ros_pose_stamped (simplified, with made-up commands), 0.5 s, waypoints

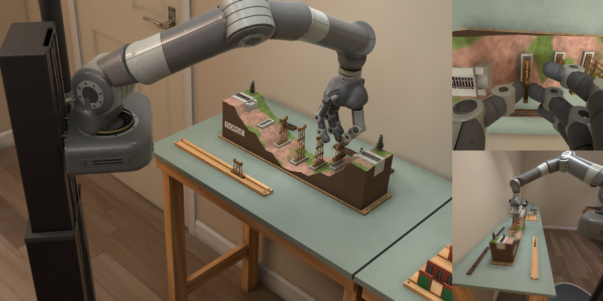R 678 81 162, -1 1 -100, -60 80 1, 1, tips 0 -15 177, 30 27 178, 0 9 177, -30 26 178. Base. Camera 171 -1390 1048, 11 84 -52, 99 -12 1
pose: {position: {x: 0.6778, y: 0.0807, z: 0.1620}, orientation: {x: 0.314, y: -0.950, z: -0.005, w: 0.006}}
gripper: {position: 0.0010}
thumb: {thumb_x: 0.0000, thumb_y: -0.0152, thumb_z: 0.1767}
index: {index_x: 0.0303, index_y: 0.0268, index_z: 0.1782}
middle: {middle_x: 0.0000, middle_y: 0.0091, middle_z: 0.1770}
ring: {ring_x: -0.0303, ring_y: 0.0265, ring_z: 0.1778}
base: {forward: 0.0000, left: 0.0000, turn_left: 0.000}

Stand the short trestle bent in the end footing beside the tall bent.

pose: {position: {x: 0.6778, y: 0.0807, z: 0.1500}, orientation: {x: 0.313, y: -0.950, z: -0.003, w: 0.002}}
gripper: {position: 0.0004}
thumb: {thumb_x: 0.0000, thumb_y: -0.0079, thumb_z: 0.1740}
index: {index_x: 0.0303, index_y: 0.0266, index_z: 0.1781}
middle: {middle_x: 0.0000, middle_y: -0.0021, middle_z: 0.1716}
ring: {ring_x: -0.0303, ring_y: 0.0266, ring_z: 0.1778}
